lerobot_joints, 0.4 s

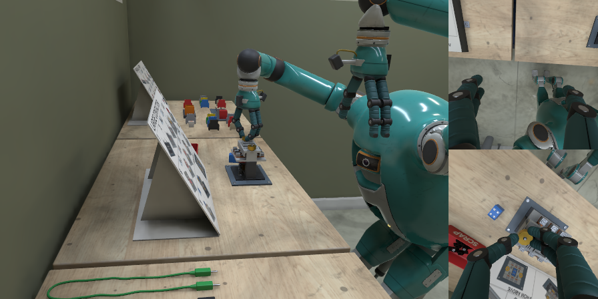R joints 135 58 -78 92 110 -99 -61, 519 -106 122, -1 -1 -100, -59 81 -1, 15, tips 0 -16 145, 12 15 146, -12 18 146. L joints 35 140 22 96 -38 104 -59, 374 315 274, 0 0 -100, 0 -100 0, 126, tips 0 75 145, 12 -74 147, -12 -74 147. Torso joints 346. Base. Camera 761 981 443, -15 -94 -32, -99 15 3
{"right_j1.pos": 134.6, "right_j2.pos": 57.8, "right_j3.pos": -78.5, "right_j4.pos": 91.6, "right_j5.pos": 110.4, "right_j6.pos": -98.6, "right_j7.pos": -61.3, "right_grip.pos": 12, "right_thumb_x.pos": 0.0, "right_thumb_y.pos": -15.7, "right_thumb_z.pos": 144.8, "right_index_x.pos": 11.5, "right_index_y.pos": 15.1, "right_index_z.pos": 146.0, "right_middle_x.pos": -11.5, "right_middle_y.pos": 17.7, "right_middle_z.pos": 146.3, "left_j1.pos": 35.2, "left_j2.pos": 139.8, "left_j3.pos": 22.4, "left_j4.pos": 96.4, "left_j5.pos": -37.9, "left_j6.pos": 103.9, "left_j7.pos": -58.7, "left_grip.pos": 100, "left_thumb_x.pos": 0.0, "left_thumb_y.pos": 75.1, "left_thumb_z.pos": 145.4, "left_index_x.pos": 11.5, "left_index_y.pos": -74.1, "left_index_z.pos": 146.5, "left_middle_x.pos": -11.5, "left_middle_y.pos": -74.1, "left_middle_z.pos": 146.5, "t1.pos": 345.8, "forward.pos": 0.0, "left.pos": 0.0, "turn_left.pos": 0.0}

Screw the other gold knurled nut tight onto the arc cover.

{"right_j1.pos": 138.7, "right_j2.pos": 58.2, "right_j3.pos": -84.6, "right_j4.pos": 91.4, "right_j5.pos": 113.5, "right_j6.pos": -95.4, "right_j7.pos": -9.4, "right_grip.pos": 0, "right_thumb_x.pos": 0.0, "right_thumb_y.pos": 6.1, "right_thumb_z.pos": 133.9, "right_index_x.pos": 11.5, "right_index_y.pos": -0.7, "right_index_z.pos": 139.2, "right_middle_x.pos": -11.5, "right_middle_y.pos": -1.2, "right_middle_z.pos": 139.3, "left_j1.pos": 35.1, "left_j2.pos": 139.8, "left_j3.pos": 22.4, "left_j4.pos": 96.3, "left_j5.pos": -37.9, "left_j6.pos": 103.9, "left_j7.pos": -58.8, "left_grip.pos": 100, "left_thumb_x.pos": 0.0, "left_thumb_y.pos": 75.1, "left_thumb_z.pos": 145.4, "left_index_x.pos": 11.5, "left_index_y.pos": -74.1, "left_index_z.pos": 146.5, "left_middle_x.pos": -11.5, "left_middle_y.pos": -74.1, "left_middle_z.pos": 146.5, "t1.pos": 346.1, "forward.pos": 0.1, "left.pos": -0.1, "turn_left.pos": 0.0}
